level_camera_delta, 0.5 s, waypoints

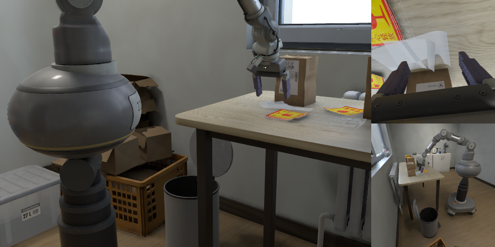R 296 256 1369, 18 95 24, -79 0 61, 94. Camera 1061, -1 25 97, 100 2 0

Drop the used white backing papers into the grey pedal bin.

R510537508500496499460
